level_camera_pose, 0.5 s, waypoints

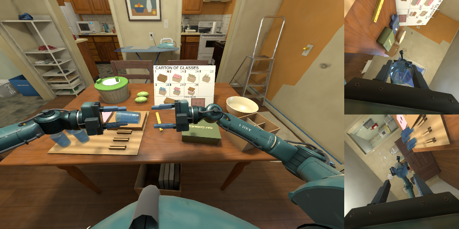R -60 284 324, -100 8 0, 7 93 -37, 62. L -185 287 332, 92 18 34, 9 -96 27, 51. Base. Head -9 40. Camera 1268, 0 64 77, 100 0 0
R485571331400508500507593463062 L454572333592518534509404527051 B500500500 E500500

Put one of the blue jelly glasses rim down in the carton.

R481571331400500501500591459062 L457571332593510534500404528042
